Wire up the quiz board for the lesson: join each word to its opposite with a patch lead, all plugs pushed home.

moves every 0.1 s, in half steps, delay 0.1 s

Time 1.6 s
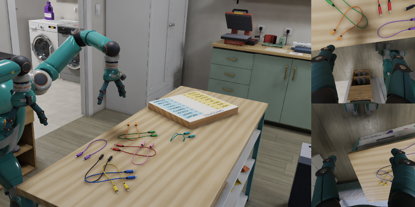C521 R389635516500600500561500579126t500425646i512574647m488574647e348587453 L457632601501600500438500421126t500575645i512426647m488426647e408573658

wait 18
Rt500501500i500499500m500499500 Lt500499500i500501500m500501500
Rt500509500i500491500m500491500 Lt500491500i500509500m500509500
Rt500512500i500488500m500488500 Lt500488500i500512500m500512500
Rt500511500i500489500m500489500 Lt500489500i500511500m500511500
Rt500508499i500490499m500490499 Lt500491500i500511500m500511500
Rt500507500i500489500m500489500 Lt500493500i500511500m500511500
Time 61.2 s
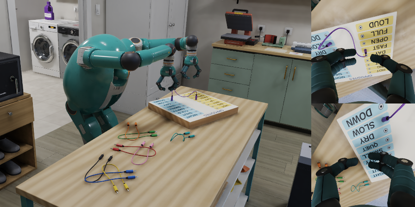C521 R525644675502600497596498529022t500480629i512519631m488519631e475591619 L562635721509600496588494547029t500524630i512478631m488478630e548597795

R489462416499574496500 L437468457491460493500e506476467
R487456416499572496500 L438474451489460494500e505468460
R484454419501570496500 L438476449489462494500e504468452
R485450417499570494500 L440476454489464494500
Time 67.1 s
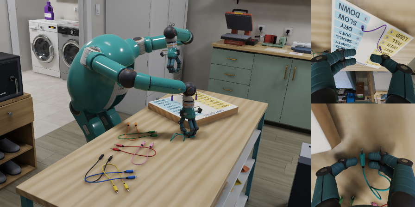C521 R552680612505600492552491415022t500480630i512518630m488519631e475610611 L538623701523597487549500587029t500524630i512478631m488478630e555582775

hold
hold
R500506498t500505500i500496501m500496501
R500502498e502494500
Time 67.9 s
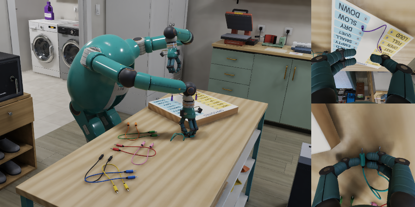C521 R552679612505600492552491415013t500485630i512515631m488515631e475609611 L538623701523597487549500587029t500524630i512478631m488478630e555583774

Rt500503500i500495500m500495500
Rt500499500i500500501m500495500
Rt500502498i500498499m500498499
Rt500503497m500498498
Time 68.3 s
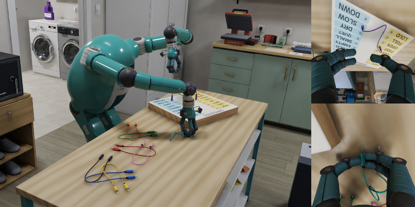C521 R552679612505600492552491415007t500486630i512510631m488510631e475609611 L538623701523597487549500587029t500524630i512478631m488478630e555583774

Rt500505497i500497498m500498498
R498498502t500504498i500498499
R498486502
R500458500503490496500
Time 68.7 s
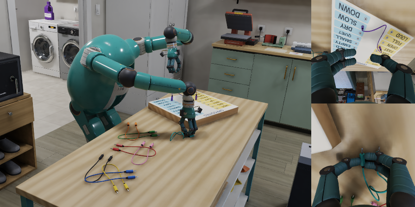C521 R552679612505600492552491415006t500487629i512510630m488510630e475609611 L538623701523597487549500587029t500524630i512478631m488478630e555583774

R500426500505478491500t500504498i500497499m500497499
R498396498506466485500
R496374497507456481500e456444466
R496364497507448475500t500506497i500495498m500495498e450442465
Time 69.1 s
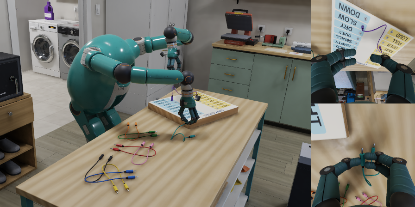C521 R552661612514599498567489427006t500487629i512510630m488510631e470603606 L538623701523597487549500587029t500524630i512478631m488478630e555583774

R498364498506442471500e446454469
R496366497500438466500e451460473
R499360496497436461500t500507496i500494497m500494497
R499360496494436457500
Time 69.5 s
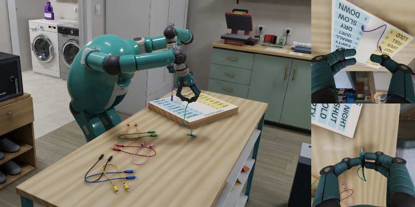C521 R552635612533594509586474456006t500487630i512510631m488510631e459592599 L538623701523597487549500587029t500524630i512478631m488478630e555583774

R497366496490438456500t500509495i500493496m500493496
R496366499484442454500
R497370504480444451500e471478492
R493382519480450453500t500510494i500492495m500492495e473482492
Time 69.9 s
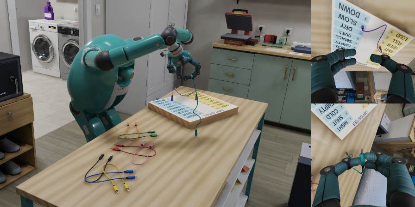C521 R552600611558578524579440505006t500487630i512510631m488510631e451587596 L538623701523597487549500587029t500524630i512478631m488478630e555583775

R488392543480456455500e477490493
R483406566479464457500e477494493
R479420580481470461500t500511493i500490495m500491495e476488495
R478440588484478470500e482492496 L499506490500502500500
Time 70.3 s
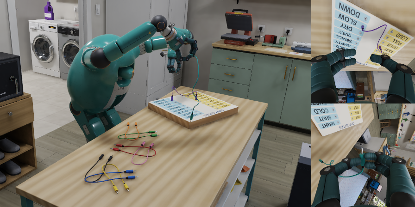C521 R550580620571562533553422533006t500487630i512510631m488510631e445584595 L538623701523597487549500587029t500524630i512478631m488478630e555582775

R478462588490486481500t500512492i500490494m500490494e488494498 L497510475
R479484584495492489500e498490502 L490522454498508498500
R481500584t500513492i500489494m500489494e500492502 L483536433496516497500
R479500586 L480542425495522495500
